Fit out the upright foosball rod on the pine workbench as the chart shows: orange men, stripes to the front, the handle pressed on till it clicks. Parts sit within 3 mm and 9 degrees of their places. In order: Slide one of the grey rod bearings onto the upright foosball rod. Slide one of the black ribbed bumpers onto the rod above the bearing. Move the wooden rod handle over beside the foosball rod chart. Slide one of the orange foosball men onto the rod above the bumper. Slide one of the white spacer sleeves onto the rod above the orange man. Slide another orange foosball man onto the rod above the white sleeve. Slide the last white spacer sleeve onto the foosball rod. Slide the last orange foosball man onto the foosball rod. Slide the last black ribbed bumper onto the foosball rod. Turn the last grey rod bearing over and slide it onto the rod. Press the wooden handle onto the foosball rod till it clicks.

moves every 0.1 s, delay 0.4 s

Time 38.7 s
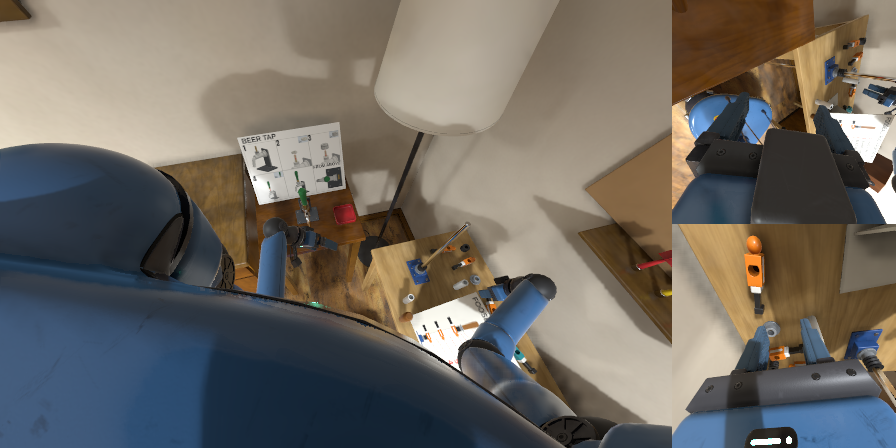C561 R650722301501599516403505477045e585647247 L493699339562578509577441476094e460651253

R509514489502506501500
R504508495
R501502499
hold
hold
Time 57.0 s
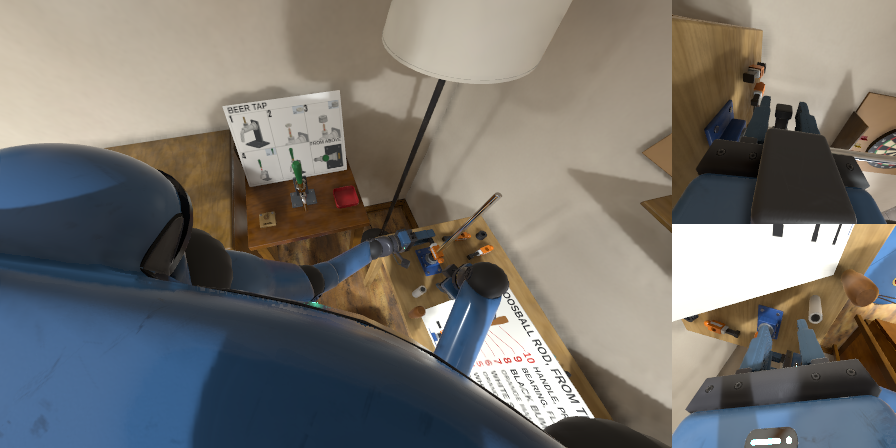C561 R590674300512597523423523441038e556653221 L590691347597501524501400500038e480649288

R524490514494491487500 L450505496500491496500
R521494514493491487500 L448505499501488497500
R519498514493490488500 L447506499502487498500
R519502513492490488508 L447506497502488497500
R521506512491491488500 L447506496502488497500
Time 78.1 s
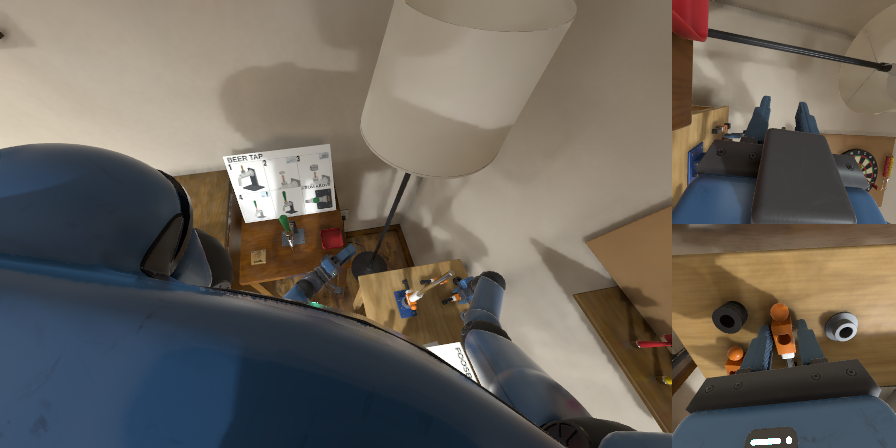C561 R634748303500600500532500405024e588642257 L520697337576488564491401492038e448649249

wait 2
R500494500 L499503492498502501500
R500487500 L497506483497505503508
R500480500 L497510476497508504500
R498474501 L499514472497511504500
R491466504501503502500 L504517477497512503500
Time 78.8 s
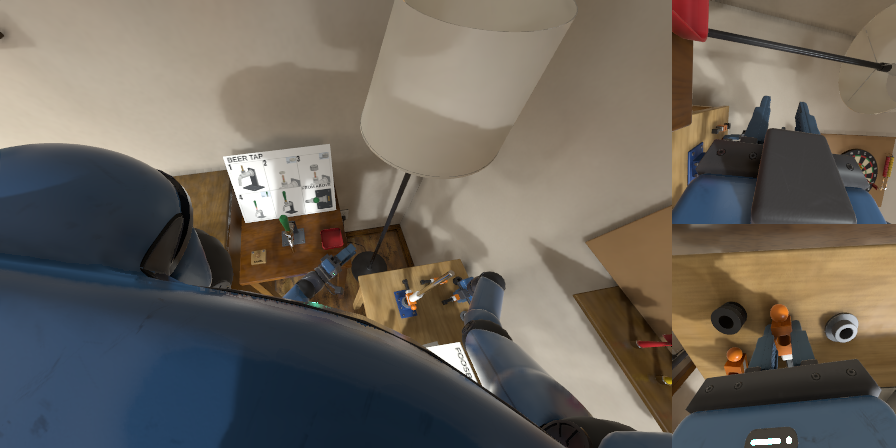C561 R634748303500600500532500405023e587643256 L520697337576488564491401492038e447649248

R482460508502506504500 L509517487497511503500
R475458511502508505500 L512513496499509503500
R470458512503509505500 L512509501500506502500
R468458511504509505500 L507505502500503501500
R468458510505510505500 L502501500500501501500
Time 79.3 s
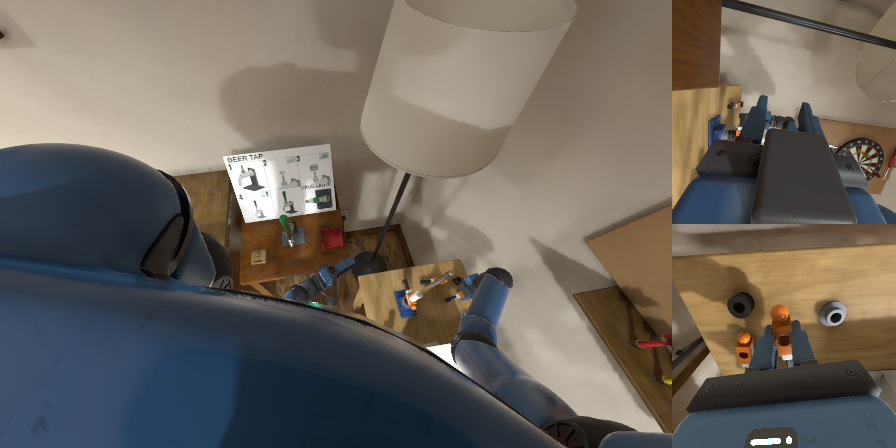C561 R632735304499600501530501405023e581647251 L520704326586496551496400499046e449648244

R469457510507510504500
R470456510508509503500
R472455512508509502500
R474455514509510502500
R476455516510509500500
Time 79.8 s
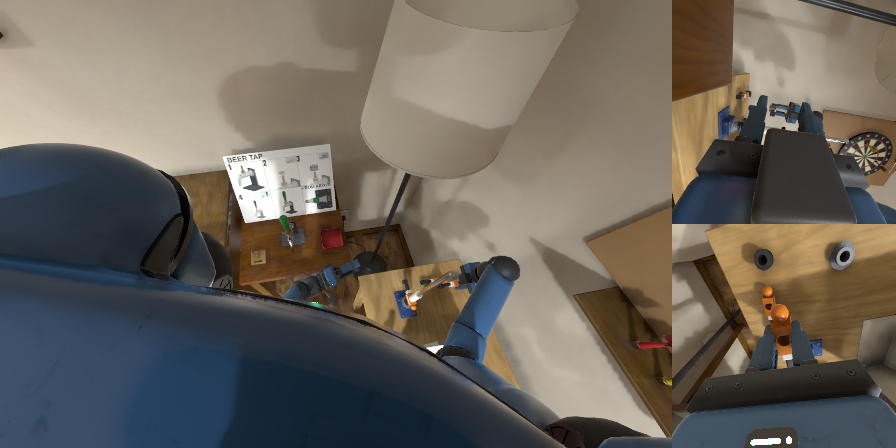C561 R616712309492599508513509401023e571651242 L525708324590500543500400500046e451650249

R478454517511509498500
R479454519510509495500
R477457520509509493500
R469466520506508493500
R462478519501508494500
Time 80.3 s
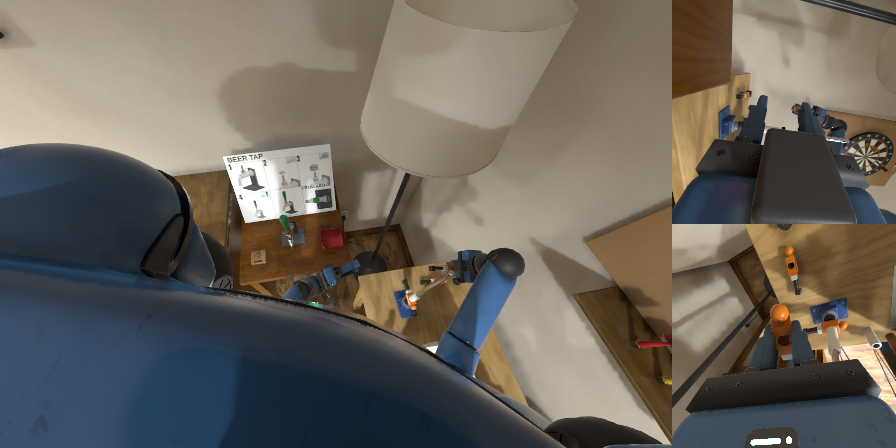C561 R600685317494596528494528404023e563652235 L525708324590500543500400500046e451650249

R457496515497508496500
R454512510495508499500
R456524504493508501500
R459531499491508503500
R463537495491508505500
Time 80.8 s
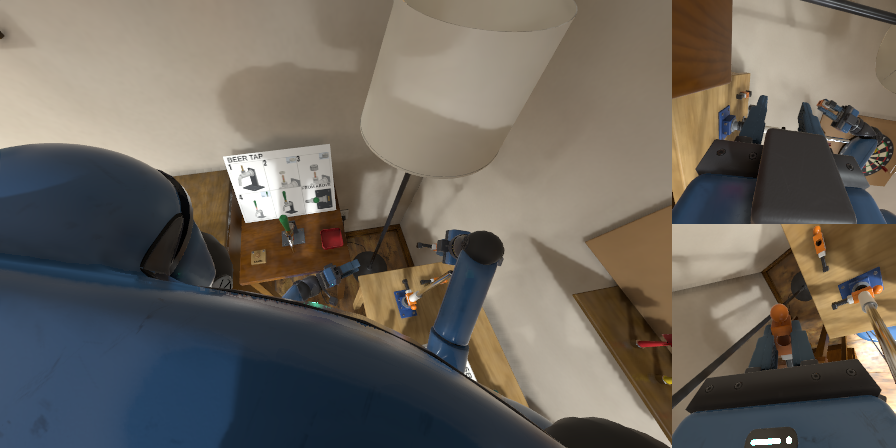C561 R586667326510592538483539409023e561652237 L525708325590500543500400500046e451650249

R467541493491509506500
R471544490491509507500
R475545488491510507500
R479544487492511507500
R483539486493511507500
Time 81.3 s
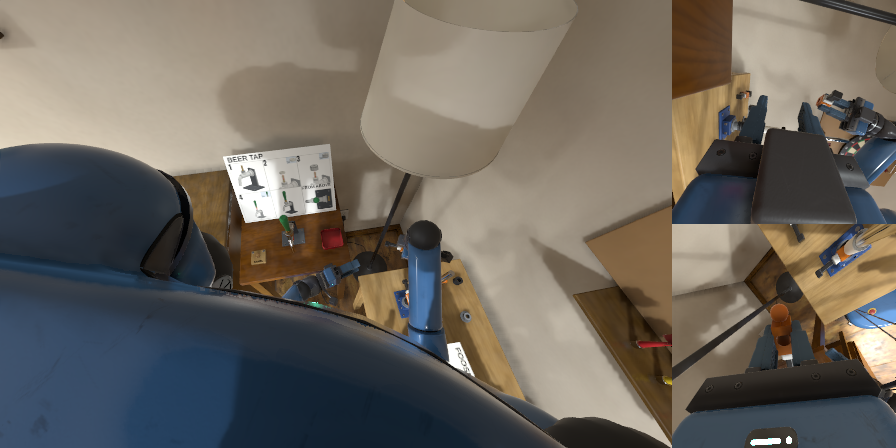C561 R562681328513597522468526409023e558652240 L525708325590500543500400500046e451650249

R488529488494509506500
R492519491496506505500
R496510496498503503500
hold
hold
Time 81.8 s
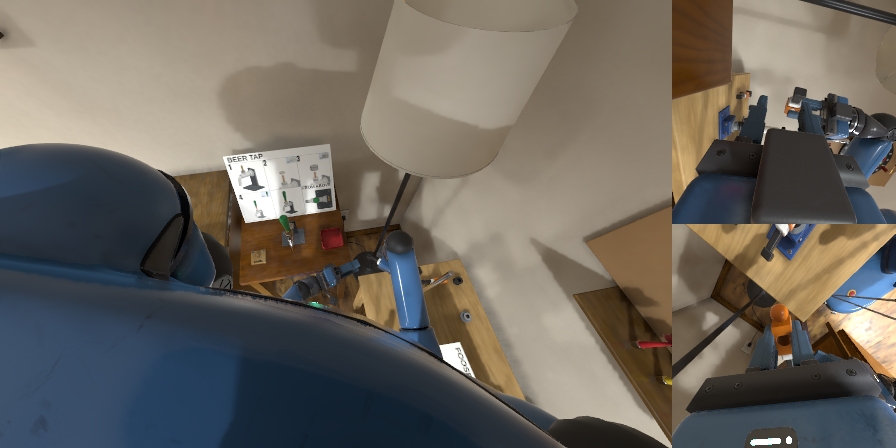C561 R549707320503600503447504415023e557652239 L525708325590500543500400500046e451650249

hold
L507500504
L515501508
L519501509
R500500500 L519501508500500501460
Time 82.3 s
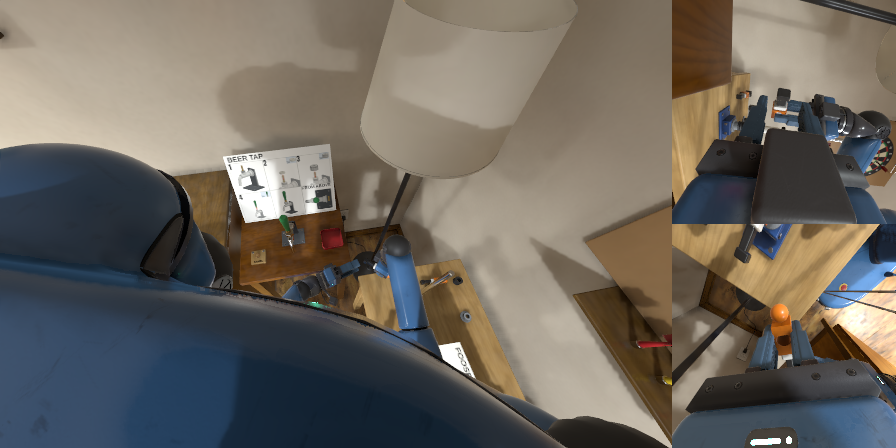C561 R547711319499600500443500418023e557652239 L525708325590500543500400500046e451650249

L517500508500500501460
L514500506500500500460
L508499503
L502499501500500500470
L500500500
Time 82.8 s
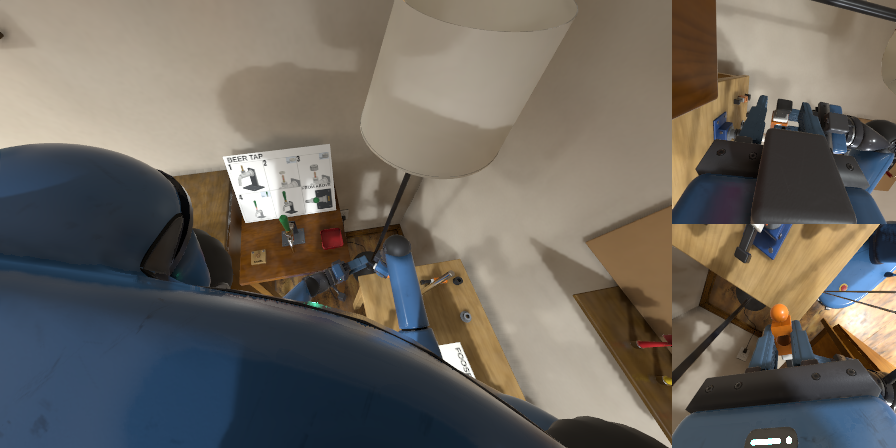C561 R547711319499600500443500418023e557652239 L534709329590500543501400500045e451651256

hold
hold
hold
hold
R500499500500500500515
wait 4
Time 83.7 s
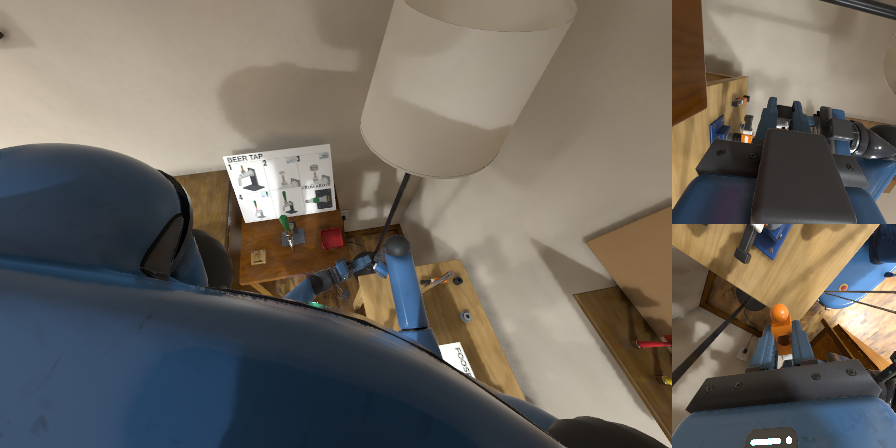C561 R547711319500600500443500418023e557652239 L536708330590500543500400500021e451652258

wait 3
R499491500
R497481501
R497474503
R497472501
R499472493500499499500
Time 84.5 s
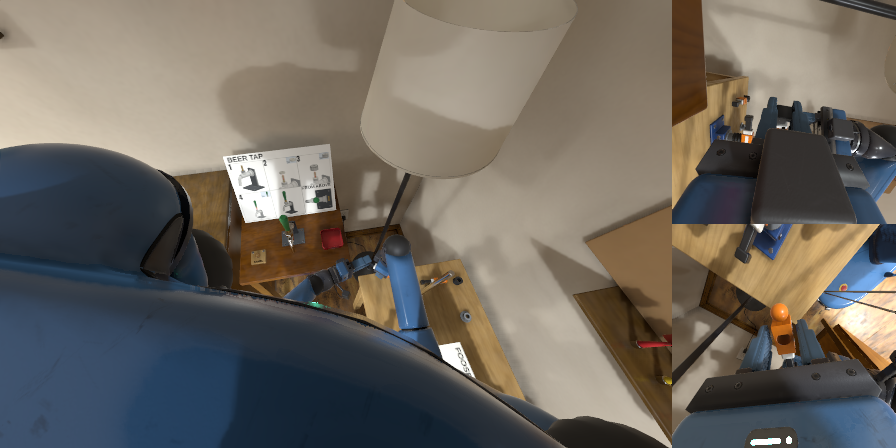C561 R547710319500600500443500418038e557652239 L536709330590500543500400500021e451652258

R501476483500498497500
R507484468500497496500
R513492456500495495500
R516497452501494496500
R519498452502494498500 L500498499500501500500
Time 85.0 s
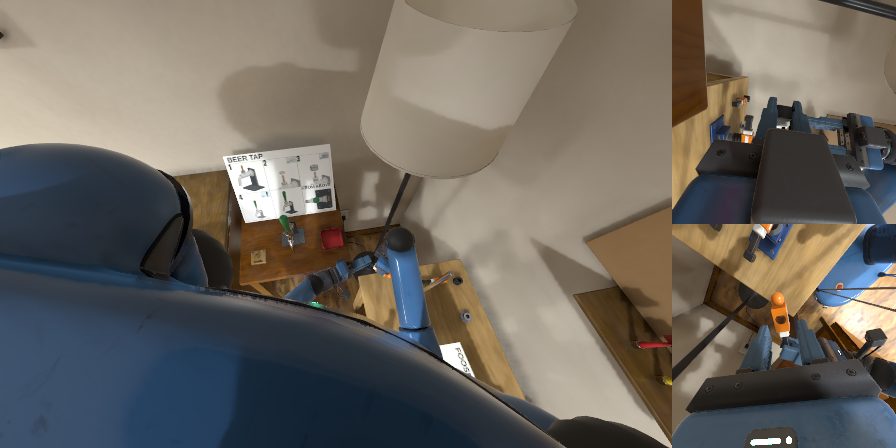C561 R546695316502600501444501417038e557652238 L536709330590500543500400500021e451652258

R521499454503494501500 L501489498501503500500
R524500457504494502500 L503479497501505499500
R529501461504496502500 L507468493501508498500
R535503466504498501500 L511459490502511498500
R542504477501499499500 L514454489502513497500
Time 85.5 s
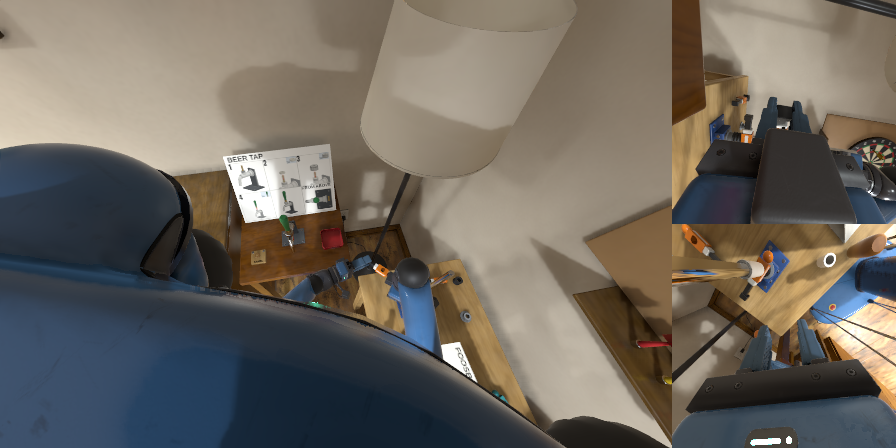C561 R556692291506600505454507412038e560651211 L536706330591500541500400499021e451652257

R548504488498501497500 L516452490502514496500
R551503498496501497500 L518452493502514496500
R552503504496500498500 L518452496501513495500
R552503508497499500500 L517451497500511495500
R551503508499499501500 L517450496500511495500
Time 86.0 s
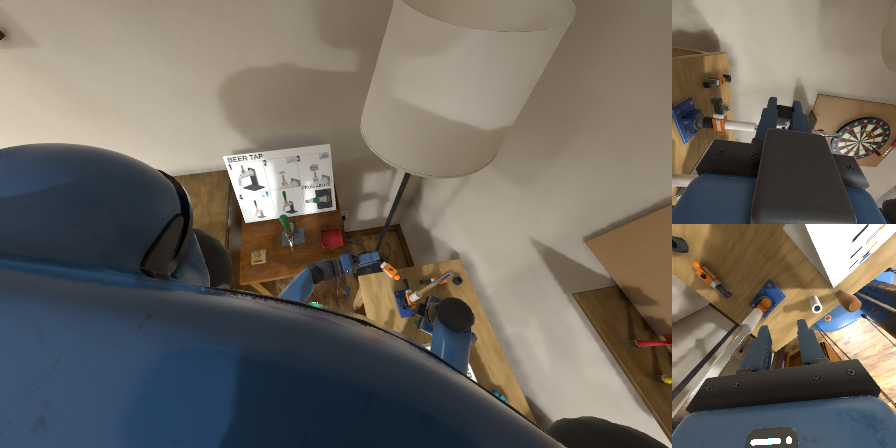C561 R577693276504599509457510410038e547647197 L543684325598495521496400496021e448650253

R548503508503498502500 L516450493500511495500
R542504508505498503500 L515450491500511496500
R533504506505499502500 L516451489499511497500
R524503504504500501500 L518453488499512498500
R513502502503500500500 L521456485499513501500
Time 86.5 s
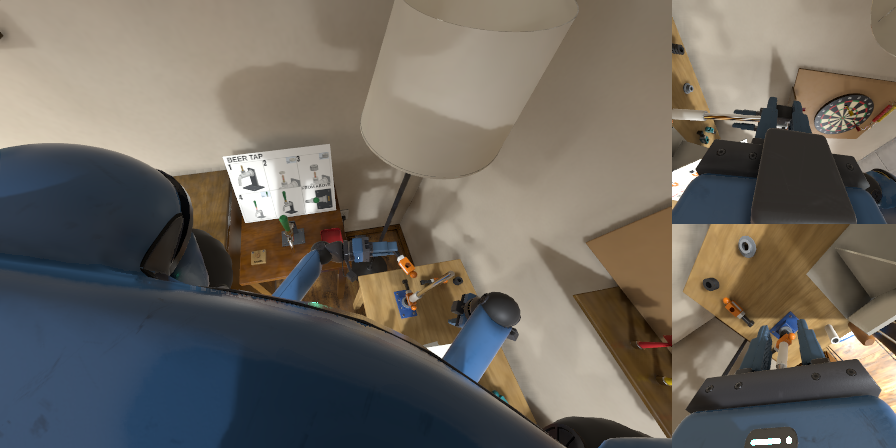C561 R604695278502600508459508409038e549652217 L552657322599487499487401498021e450651257

L526462484500513504500
L532477487501512507500
L534491491501510510500
L528503496502506509500
L519510499502502506500
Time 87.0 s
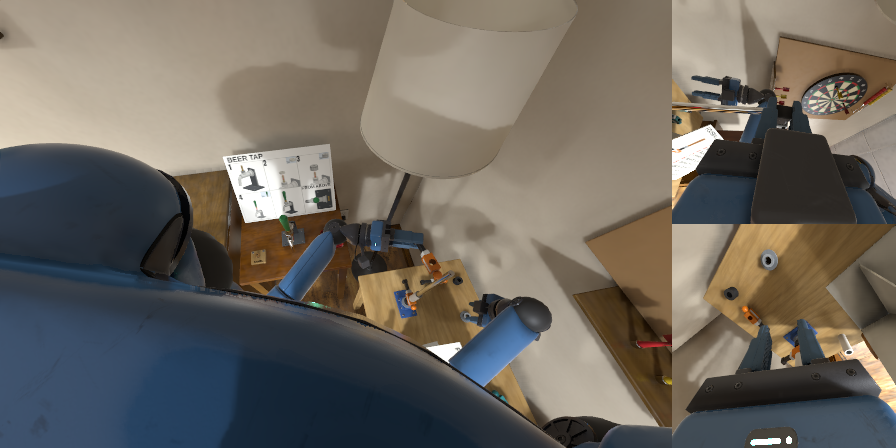C561 R615697280499599514460513409038e553653223 L562634315597486478486401502021e455653264

L510508500
R500499500
L499500500501500500500
hold
hold
